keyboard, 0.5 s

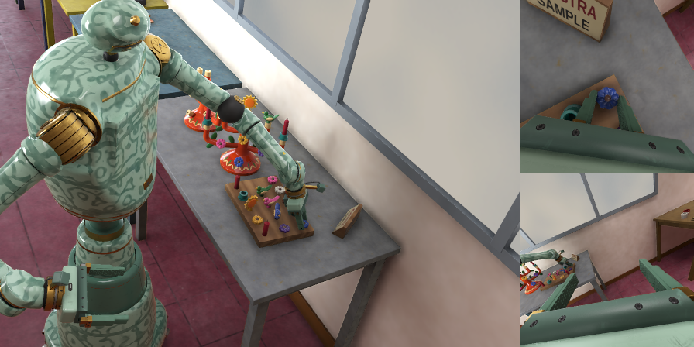R -161 969 777, 94 21 27, 25 12 -96, 110. L 336 1268 1401, 35 93 -10, -27 0 -96, 36. Base. Camera 2112, 9 61 79, 99 -15 0

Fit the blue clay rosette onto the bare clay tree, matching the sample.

L> a1 r22 x4
